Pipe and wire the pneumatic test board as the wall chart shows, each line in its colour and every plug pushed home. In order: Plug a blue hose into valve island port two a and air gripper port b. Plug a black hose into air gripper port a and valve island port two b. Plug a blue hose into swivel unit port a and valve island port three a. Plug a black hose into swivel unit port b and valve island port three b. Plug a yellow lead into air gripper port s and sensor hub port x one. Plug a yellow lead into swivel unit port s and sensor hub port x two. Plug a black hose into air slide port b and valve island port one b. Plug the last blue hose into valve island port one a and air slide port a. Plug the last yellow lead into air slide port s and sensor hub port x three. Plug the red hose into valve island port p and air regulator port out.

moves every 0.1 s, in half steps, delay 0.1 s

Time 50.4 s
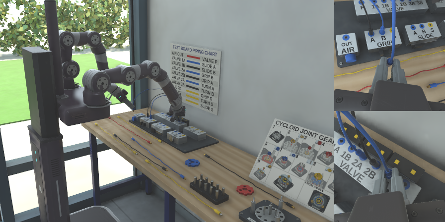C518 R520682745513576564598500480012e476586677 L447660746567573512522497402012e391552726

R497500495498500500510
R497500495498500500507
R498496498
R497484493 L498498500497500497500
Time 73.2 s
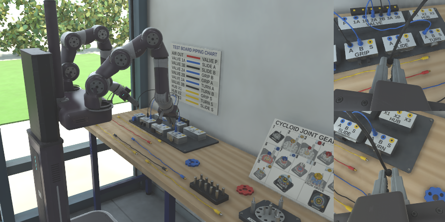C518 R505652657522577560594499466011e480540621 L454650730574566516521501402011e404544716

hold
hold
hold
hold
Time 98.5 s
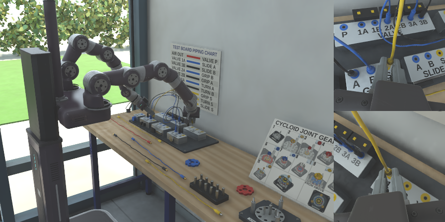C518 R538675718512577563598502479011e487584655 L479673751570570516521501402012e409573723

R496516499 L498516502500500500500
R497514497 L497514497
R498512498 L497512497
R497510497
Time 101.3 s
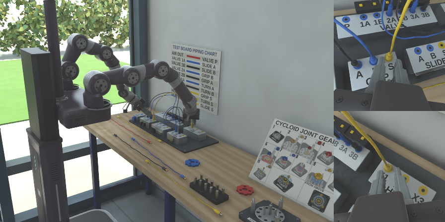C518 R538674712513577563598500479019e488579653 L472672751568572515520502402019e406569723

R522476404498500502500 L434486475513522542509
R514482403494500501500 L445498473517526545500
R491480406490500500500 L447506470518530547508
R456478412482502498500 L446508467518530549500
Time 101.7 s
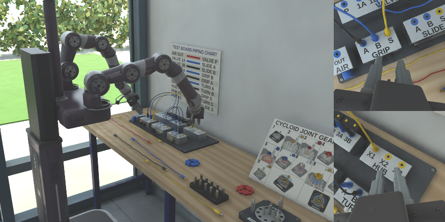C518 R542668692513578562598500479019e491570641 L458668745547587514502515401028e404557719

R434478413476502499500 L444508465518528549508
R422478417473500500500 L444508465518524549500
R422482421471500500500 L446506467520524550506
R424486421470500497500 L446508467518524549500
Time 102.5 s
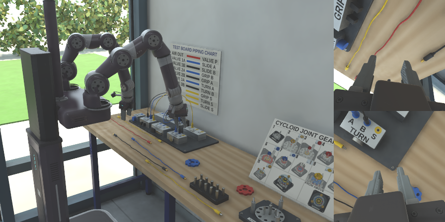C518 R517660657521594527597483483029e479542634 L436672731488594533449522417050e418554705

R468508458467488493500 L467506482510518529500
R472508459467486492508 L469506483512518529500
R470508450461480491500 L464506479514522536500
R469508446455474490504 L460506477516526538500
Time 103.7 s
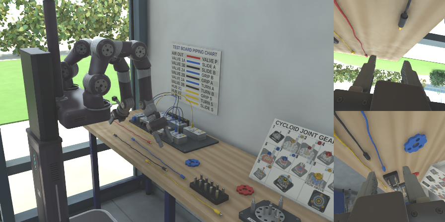C518 R497672621547576455578487561050e461562643 L421675721458568560418500442050e429569687

R479518465468478497500
R486512478480486498500
R492504490
hold
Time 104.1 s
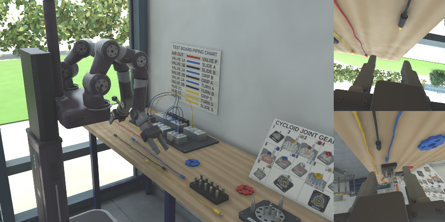C518 R494676614555565448569499573050e462569645 L421675721458568560418500442050e429569687

hold
hold
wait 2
R500498502
Re468504480
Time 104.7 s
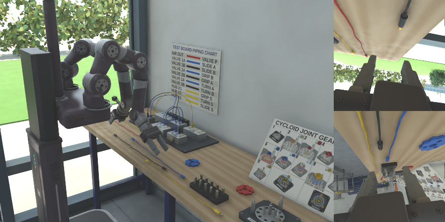C518 R494676614556565448568499573050e462569645 L421675721458568560418500442050e429569687

Re468504480
Re473504484
hold
hold
B500495500
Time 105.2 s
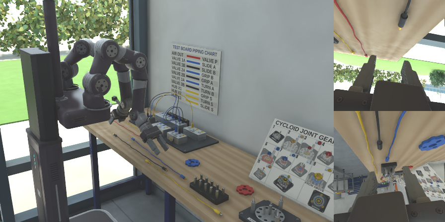C518 R494676614556565448568499573050e461569645 L421675721458568560418500442050e429569687

B499486500
L499498496 B497476500
R502502492500500502500 B497467499
B496459499
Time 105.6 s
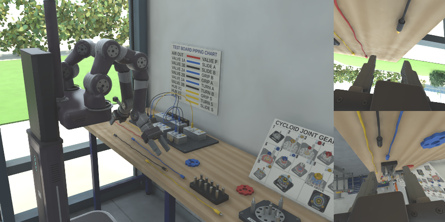C518 R496676610556565448568500573050e464569640 L423675717458569559418500442050e431569682

B495452499
B495445500
B495440500
B494436499
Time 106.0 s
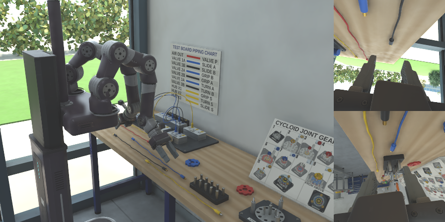C518 R507676591555565448569500573050e474569622 L434675698458569560418500443050e442569664

B494434499
B494432499
B493432499
B493434499
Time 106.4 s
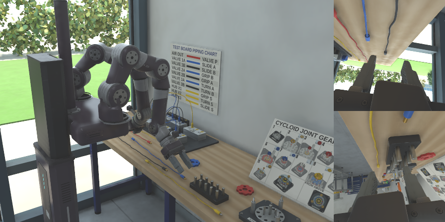C518 R522676565555565448569500573050e489569596 L449675673458568560418500443050e457569638

B494437499
B495440499
B495446499
B495453499
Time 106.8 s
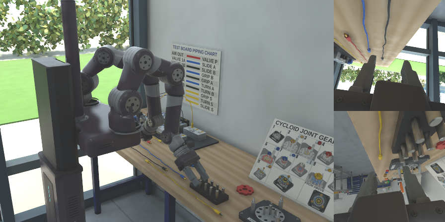C518 R536676540555565447569500573050e503569572 L464675648458568560418500443050e471569614

B496460499
R495496503 B497468500
B498477500
B499486500
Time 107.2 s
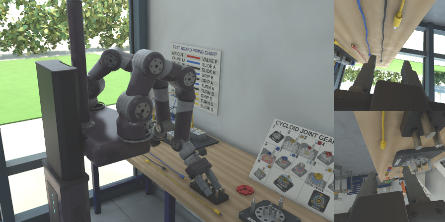C518 R545676524555565447569500572050e512569556 L473675632458568560418500443050e480569598

hold
hold
hold
hold
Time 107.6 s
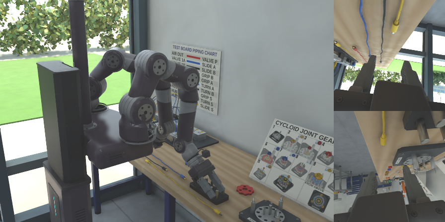C518 R547676522555565447569500572050e514569553 L475675629458568560418500443050e482569595

hold
R500508498500500500467 L500508498500500500466
R498518498 L500518498
R498526498500502500500 L501526496
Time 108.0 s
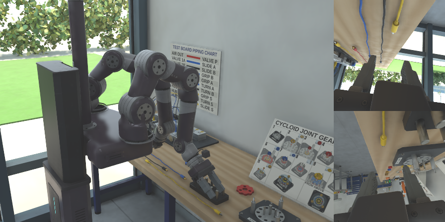C518 R547677522555565447569500572042e514570553 L475676629458568560418500443044e483570595

R498532498 L501532494500502500500
R500534498500502498500 L501536494
R501532496500502498500 L501534494
R498528498 L501528494
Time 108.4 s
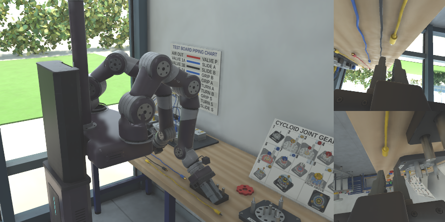C518 R548684521554564446570500571017e516578554 L475683628459568560417500444016e484577594

R498524500500502500500 L501524496500502498500
R498524500 L500526498
R496528499 L498530500
R498526500 L498528500500500500500
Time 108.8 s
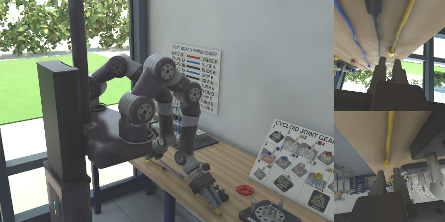C518 R548691521554564445571500570017e517584554 L476689627459568561417500444016e485583593

R498520502 L498522502
R498510502
R500500500 L498498500
R498500500
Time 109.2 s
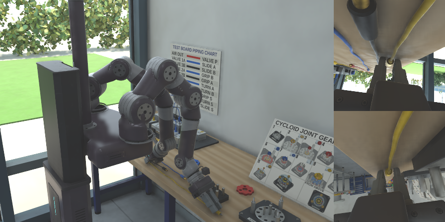C518 R548694521554564445571500570017e518588554 L476693627459568561417500444016e486587593

L498498500500500500500
hold
hold
R498498500500500500483 L498498502500500500484
hold
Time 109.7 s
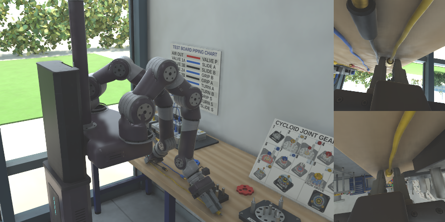C518 R548695520554564445571500570017e518588554 L476693627459568561417500444016e486587592

hold
hold
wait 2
R498486502 L498488498
R497474503500502498500 L500474498498498498500
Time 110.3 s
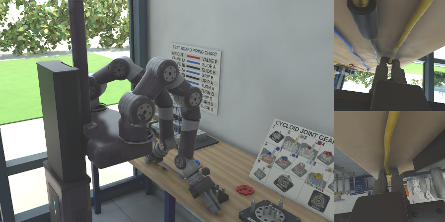C518 R548694520554564445571500570012e518588554 L476693627459568561417500444011e486587593

R497458512508506500500 L506458499496494491500
R497448522518512502500 L514448501493490484500
R503444535530520504500 L522446503487484475500
R506448546540526506500 L529450506481478463500
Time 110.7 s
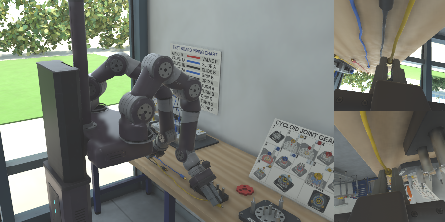C518 R547686523551568448574496567012e516577554 L478685627462572557419504441011e484577594

R509450551546528506500 L533452509480476459500
R511454552546526504500 L533454509482478461500
R511454552548526504500 L533454507482480459500
R511452552548524504500 L535454508482480459500
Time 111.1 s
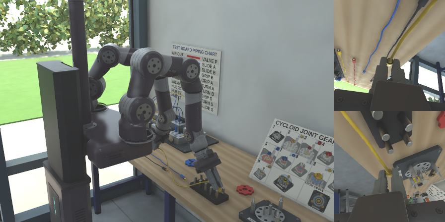C518 R550676534540584464586480547011e514559548 L485674629477589541433516427011e477558603

R513450554550524505500 L537450510481482457500
R514448558552524505500 L538448512481482455500
R512448558552522505500 L536450512481482455500
R511452554552522507500 L534454512481484457500
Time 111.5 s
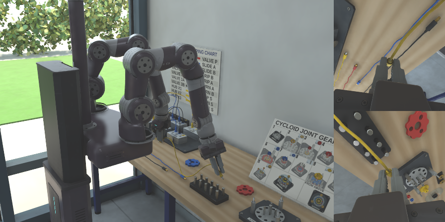C518 R552665546532594490593470521011e510546541 L494664631504597526451524416011e464545610

R510464549551522509500 L528464514480482459500
R511474545548522513500 L525474516480478461500
R508480541546520514500 L519482518479476463500
R504486538544518514500 L514486519479472463500
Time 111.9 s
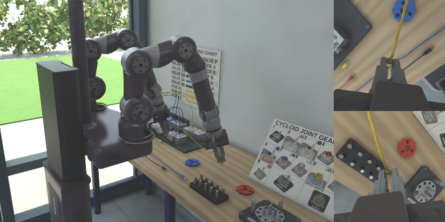C518 R555657557527594520596474494011e510540536 L500656634532594514472523407011e452541614

R503488533542518513500 L512486519479468465500
R503486531540518513500 L510486519481464465500e479512510
R504486529538516512500 L510486519483464466500e489508512
R504488528536514512500 L510486521484468468500e499508514
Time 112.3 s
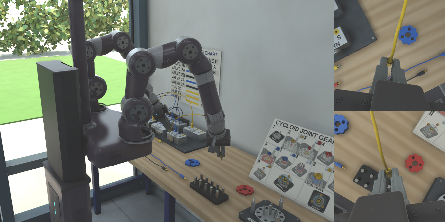C518 R556654565521585548596492472011e515542532 L504653639556582511504510401011e445544617

R504490521528510510500e511518488 L507488516489476475500e505504513
R501492515517506506500 L502494509495484485500
R499494506508502502500 L499496504498492491500
hold
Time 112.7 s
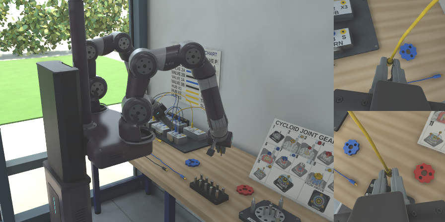C518 R556653569520577560594503466011e517544530 L505651642566574515521501402011e445545619

hold
hold
hold
hold
B501503500
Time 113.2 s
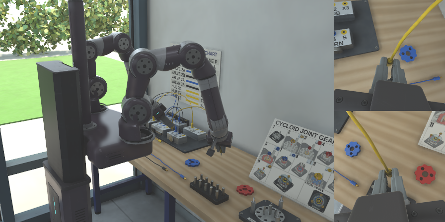C518 R556652570520577561594503466011e517544530 L505651642567573515522500402011e445545619

B503511500
B505522500
B508533500
B511543501
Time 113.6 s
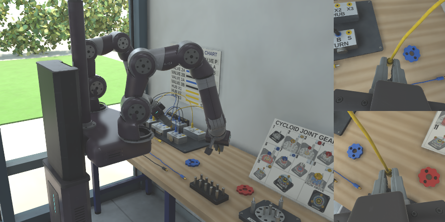C518 R554652575520576561594504466011e515544535 L503651647567573515522501402011e443545624

R497498505 B513550501
B514556501
B515560501
B515562500
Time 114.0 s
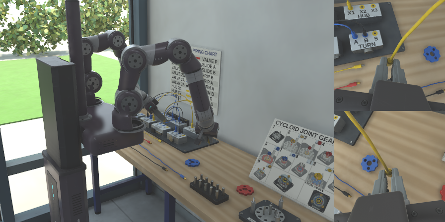C518 R545652598519577561594503466012e507544556 L494651671567573515522500402011e435545645

B515561500
B515558501
B514553501
B512547501
